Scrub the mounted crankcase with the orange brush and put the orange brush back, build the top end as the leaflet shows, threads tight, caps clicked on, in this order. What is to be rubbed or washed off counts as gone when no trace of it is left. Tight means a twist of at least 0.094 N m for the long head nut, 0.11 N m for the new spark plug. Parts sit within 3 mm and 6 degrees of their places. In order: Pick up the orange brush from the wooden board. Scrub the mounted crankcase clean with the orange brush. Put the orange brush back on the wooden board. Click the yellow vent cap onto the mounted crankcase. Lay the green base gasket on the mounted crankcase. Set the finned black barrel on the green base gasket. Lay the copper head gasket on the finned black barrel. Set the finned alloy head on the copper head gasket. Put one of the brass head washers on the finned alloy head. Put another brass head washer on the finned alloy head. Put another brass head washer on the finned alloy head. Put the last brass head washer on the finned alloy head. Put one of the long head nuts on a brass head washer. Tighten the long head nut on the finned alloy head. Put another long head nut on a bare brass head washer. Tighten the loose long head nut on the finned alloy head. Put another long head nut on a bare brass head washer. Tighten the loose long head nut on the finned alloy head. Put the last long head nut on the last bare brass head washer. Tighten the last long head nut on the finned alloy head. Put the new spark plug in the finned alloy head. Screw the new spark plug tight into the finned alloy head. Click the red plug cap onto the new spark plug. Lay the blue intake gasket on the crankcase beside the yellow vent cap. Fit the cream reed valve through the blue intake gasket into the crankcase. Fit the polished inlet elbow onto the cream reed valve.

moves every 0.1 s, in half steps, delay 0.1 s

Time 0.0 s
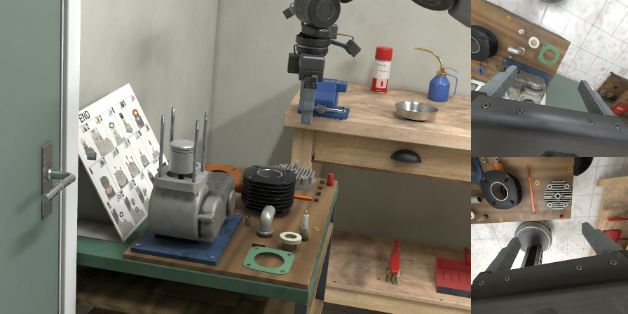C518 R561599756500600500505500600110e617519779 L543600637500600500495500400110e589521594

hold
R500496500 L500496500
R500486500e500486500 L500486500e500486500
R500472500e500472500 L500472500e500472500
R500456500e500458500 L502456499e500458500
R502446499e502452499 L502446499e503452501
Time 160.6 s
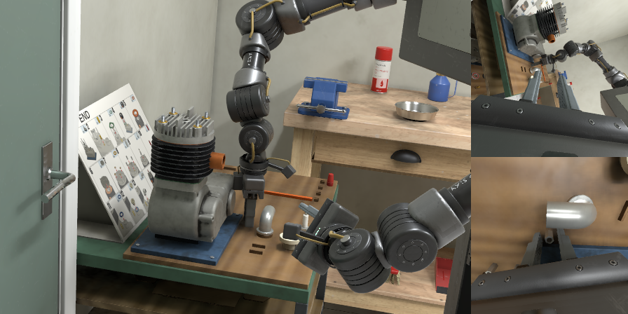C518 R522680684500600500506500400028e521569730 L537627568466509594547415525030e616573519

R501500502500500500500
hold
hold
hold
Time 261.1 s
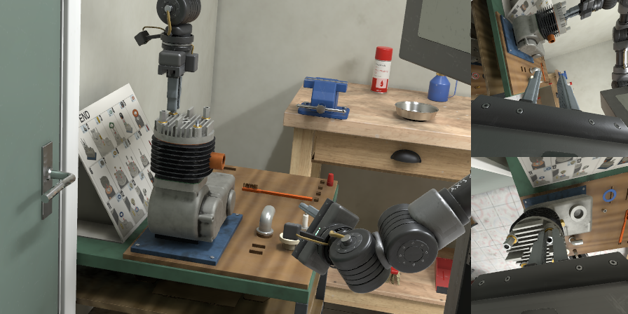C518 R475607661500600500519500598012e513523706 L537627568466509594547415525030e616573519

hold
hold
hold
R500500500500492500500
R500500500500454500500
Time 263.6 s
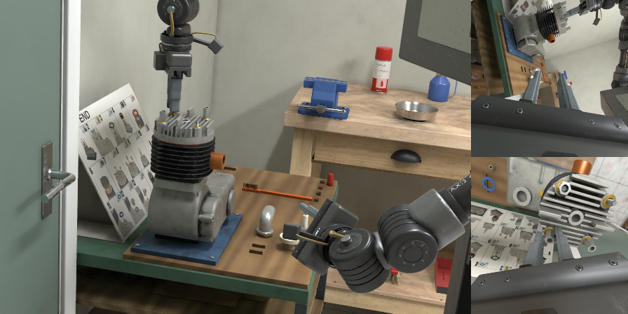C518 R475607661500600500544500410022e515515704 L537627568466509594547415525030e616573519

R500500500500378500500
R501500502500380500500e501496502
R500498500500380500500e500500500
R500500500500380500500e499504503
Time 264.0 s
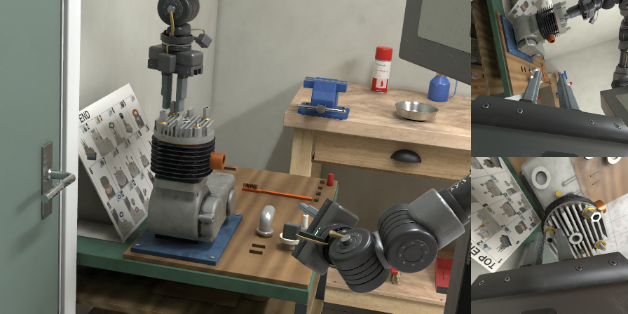C518 R475607661500600500592500461022e515514703 L537627568466509594547415525030e616573519

R500498500500388500500e500500504
R501500502500424500500
hold
R500500500
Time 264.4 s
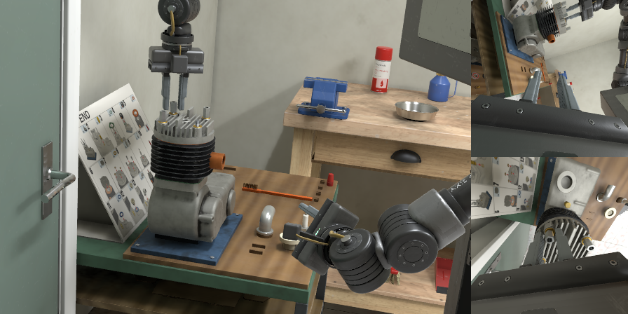C518 R475607662500600500595500532022e514514704 L537627568466509594547415525030e616573519

R501500497500500500478
hold
R500500500
hold
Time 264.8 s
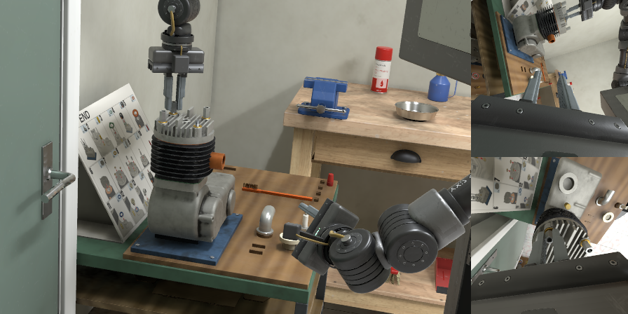C518 R475607661500600500595500533012e515514704 L537627568466509594547415525030e616573519

R500500500500508500500
R500500500500544500500
R500500500500586500500
R500500500500612500500
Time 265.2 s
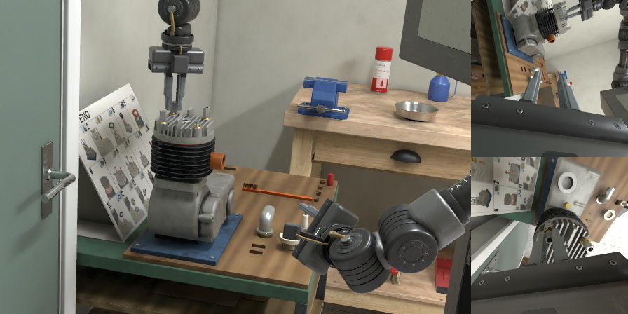C518 R475607661500600500599500516012e514516704 L537627568466509594547415525030e616573519

R500500500500620500500
R500500500500620500500e496520508
R500500500498620501500e498512505
R500500500498622501500e499504503
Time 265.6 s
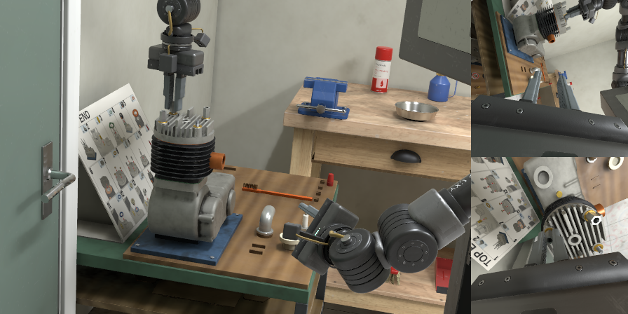C518 R475607661500600500586500449012e514519705 L537627568466509594547415525030e616573519

R500500500500620500500e501496502
R500500500500620500500
R501500502500620500500e500500500
R501500502500622500500e500498504
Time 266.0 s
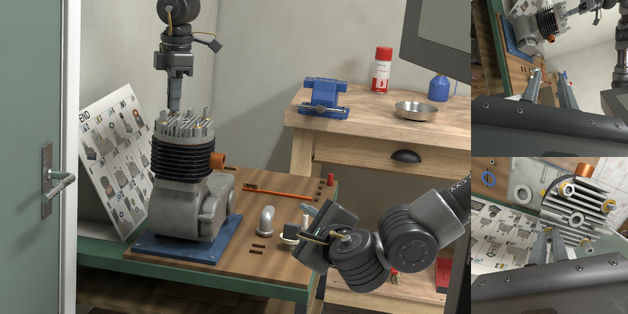C518 R475607661500600500513500401012e513520705 L537627568466509594547415525030e616573519

R501500502500622500500e500498500
R501500502500620500500e500498500
R500500500500620500500
R500500500500620500500e500500500
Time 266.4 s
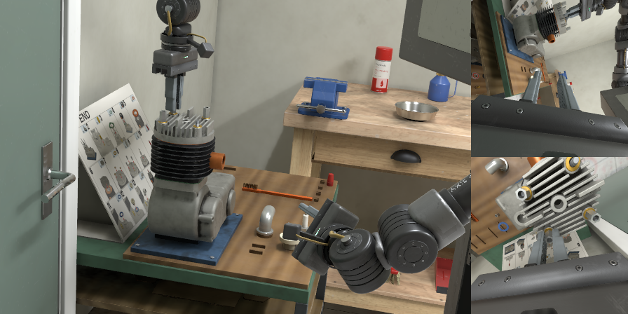C518 R475607661500600500437500422012e513520705 L537627568466509594547415525030e616573519

R500500500500622500500e501494497
R500500500500620500500
R500500500500620500500e500500500
R500500500500620500500e500500500
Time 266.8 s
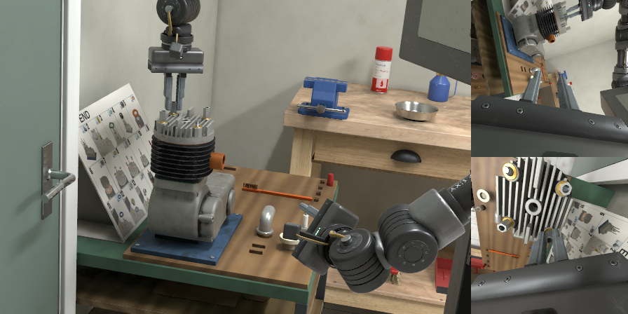C518 R475608661500600500402500482012e514520705 L537627568466509594547415525030e616573519

R500500500500620500500e500500500
R500500500500622500500e500500500
R500500500500620500500e500500500
R500500500500620500500e500502500
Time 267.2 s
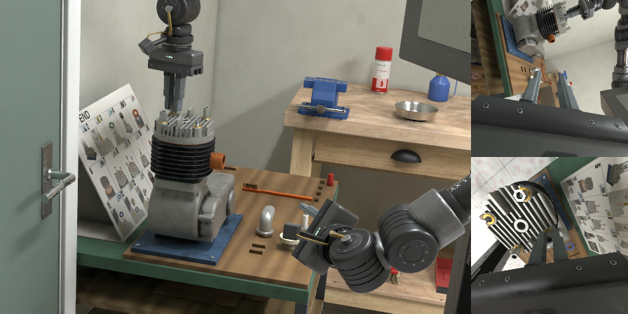C518 R475608661500600500425500566012e513520705 L537627568466509594547415525030e616573519

R500500500500620500500
R500500500500620500500
R500500500500612500500
R500500500500574500500
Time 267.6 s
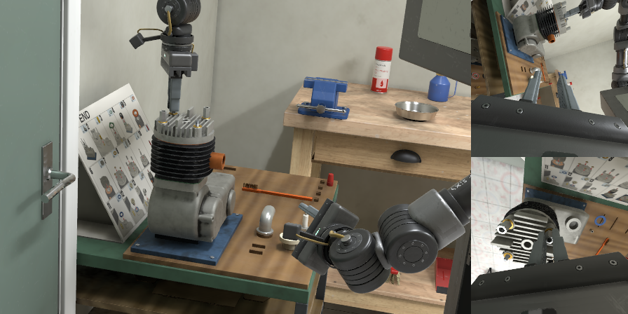C518 R475608661500600500486500599012e513522706 L537627568466509594547415525030e616573519

R500500500500536500500
hold
hold
hold
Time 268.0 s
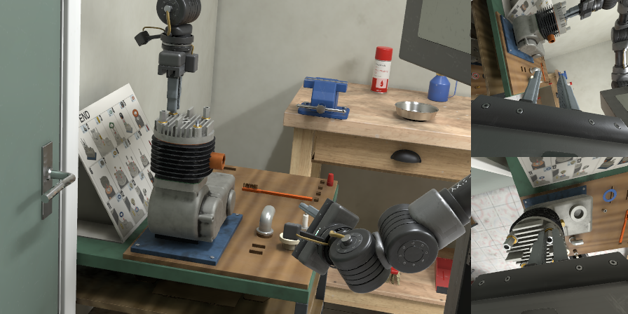C518 R475608661500600500520500598012e513524706 L537627568466509594547415525030e616573519

R500500500500498500510
hold
hold
hold
R500500500500476500500e502478495
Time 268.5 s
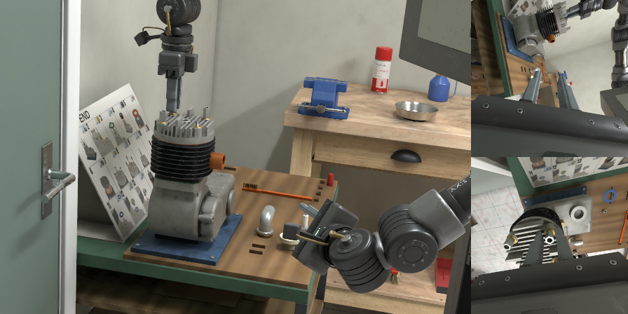C518 R475608661500600500519500598022e513524706 L537627568466509594547415525030e616573519

R500500500500434500500
R500500500500398500500e504464494
R503500501500384500500
R501498502500380500500
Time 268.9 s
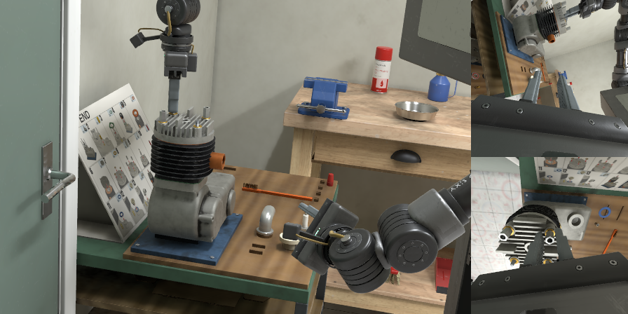C518 R475608661500600500483500598022e513520705 L537627568466509594547415525030e616573519

R501500502500380500500
R500498500500378500500
R500500500500380500500
R502500499500382500500e502494493
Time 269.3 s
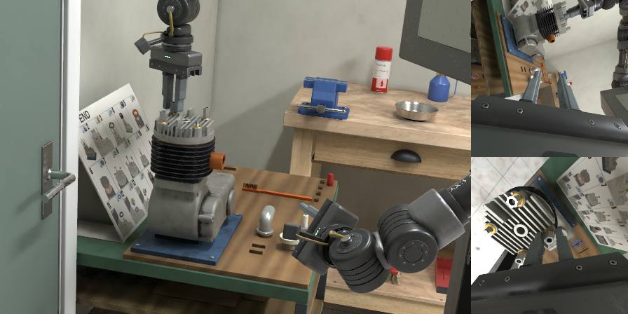C518 R475608661500600500412500547022e514515704 L537627568466509594547415525030e616573519

R500500500500378500500e499506498
R500500500500378500500
R498500501500378500500e500502500
R501498502500380500500e500500500
